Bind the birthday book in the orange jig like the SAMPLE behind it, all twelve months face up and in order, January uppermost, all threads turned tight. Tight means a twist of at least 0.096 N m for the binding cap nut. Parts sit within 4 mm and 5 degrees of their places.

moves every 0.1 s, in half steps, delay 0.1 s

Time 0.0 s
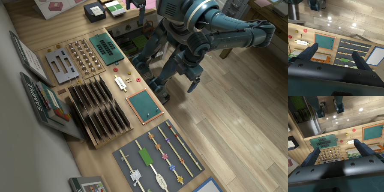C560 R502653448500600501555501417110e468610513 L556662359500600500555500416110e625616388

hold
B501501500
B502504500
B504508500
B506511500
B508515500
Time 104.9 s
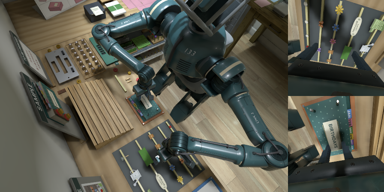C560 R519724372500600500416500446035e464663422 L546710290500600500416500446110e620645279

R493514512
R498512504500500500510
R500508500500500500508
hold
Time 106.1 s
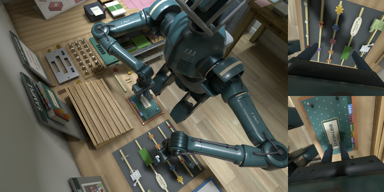C560 R518726374500600500416500446023e463663424 L546710290500600500416500446110e620645279

R500500500500500500491
hold
R501500498
hold
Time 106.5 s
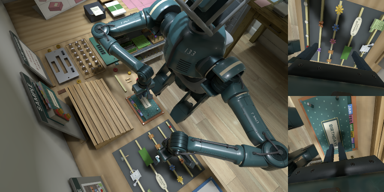C560 R518726374500600500416500446014e463663424 L546710290500600500416500446110e620645279

hold
R500506500
R500510500
R500510500
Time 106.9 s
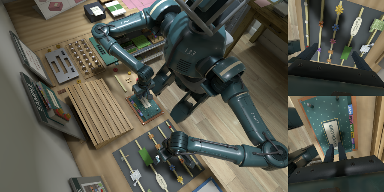C560 R518726374500600500416500446014e463664424 L546710290500600500416500446110e620645279

R500508500
R502506496
R505506491
R513506480
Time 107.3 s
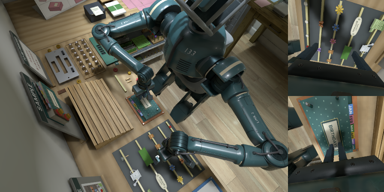C560 R518727374500600500416500446014e464664423 L546710290500600500416500446110e620645279

R522506468
R526506460
R526506460
R524506463
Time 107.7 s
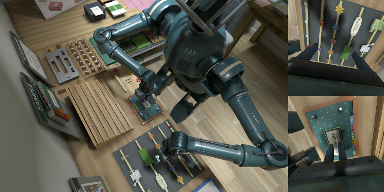C560 R522727368500600501416500445014e466665417 L546710290500600500416500446110e620645279

R522506464
R517506473
R512506482
R507506488
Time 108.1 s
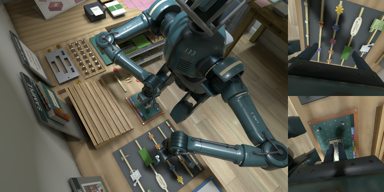C560 R525727363500600501416500445014e469665411 L546710290500600500416500446110e620645279

hold
R503506495
hold
hold
R502480496
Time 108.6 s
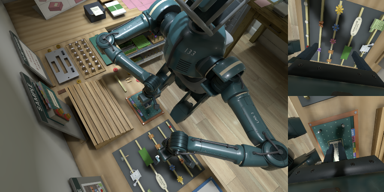C560 R526727362500600501416500445014e470666410 L546710290500600500416500446110e620645279

R491456500496500498511
R450446512496500498500
R409452526495500497517
R384464533495500497500
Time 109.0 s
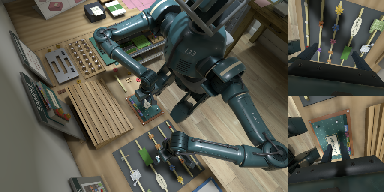C560 R519718363501600499416500445030e467661414 L546710290500600500416500446110e620645279

R379476535495500497515
R380482533495500497500
R378484532496500498515
R377484534496500498500
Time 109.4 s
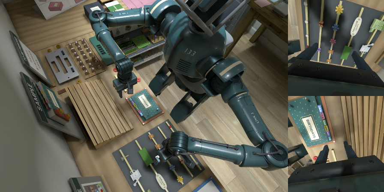C560 R493713371504600494416500445054e459657438 L546710290500600500416500446110e620645279

R377484534495500497516
R377482534495500497500
R379482535496500498516
R379482535496500498500
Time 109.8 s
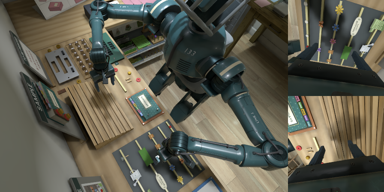C560 R466709378506599491416500445078e458655456 L546710290500600500416500446110e620645279

R380484533495500497515
R377484534495500497500e502486517
R380488533496500498513
R379502526496500500500
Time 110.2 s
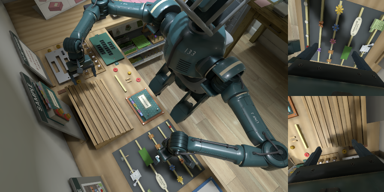C560 R439706385509599487416501446102e459653462 L546710290500600500416500446110e620645279

R387524516494500499503
R405562499
R432588484498500499500
R455588478498500499500
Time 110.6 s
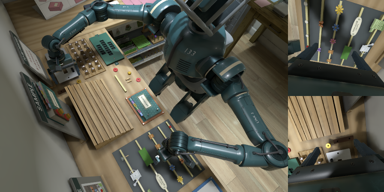C560 R417714387511598484416501446110e458655455 L546710290500600500416500446110e620645279

R474566481
R489536487
hold
hold
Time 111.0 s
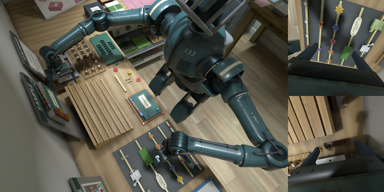C560 R411725384512598483416501446110e459661444 L546710290500600500416500446110e620645279

hold
hold
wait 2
R500512500
R498526499
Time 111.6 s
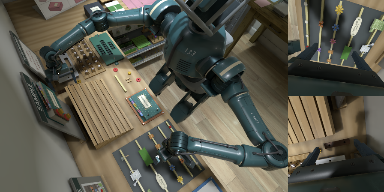C560 R411725384511598483416500446110e459661444 L546710290500600500416500446110e620645279

R499536497
R501538498500498500500
R500530500
R500516500
